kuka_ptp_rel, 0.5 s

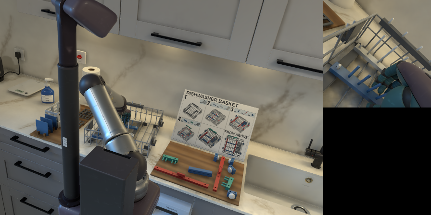R joints -57 59 -42 84 65 17 -28, 623 313 33, 4 0 -100, 97 23 4, 26, tips 15 26 125, 21 67 126, 4 67 126, -12 68 122, -28 70 110. Torso joints 785. Base. Camera -632 -269 900, 85 23 -47, 33 -94 13

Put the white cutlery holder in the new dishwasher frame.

PTP_REL {A1 -10.64, A2 -6.08, A3 -15.19, A4 1.16, A5 -10.28, A6 17.24, A7 13.33}
GRIP(25.2)
